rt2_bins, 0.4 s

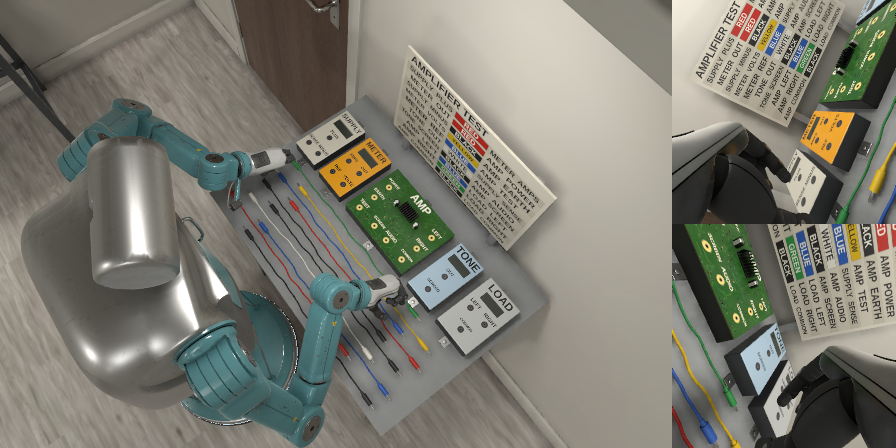R 417 -285 130, 8 -50 -87, 100 6 6, 24, tips 15 19 124, 16 72 125, 6 44 75. L 414 178 130, 38 23 -90, -91 29 -31, 24, tips 15 -19 124, 16 -72 125, 6 -44 75. Base. Camera 156 -425 1348, 21 30 -93, 81 -58 0

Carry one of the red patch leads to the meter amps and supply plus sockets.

0 123 100 106 97 130 123 225 128 131 128 128 125 128 128 128 128 123 107 106 128 100 106 225 128 125 128 128 131 128 128 128 128 128 128 128
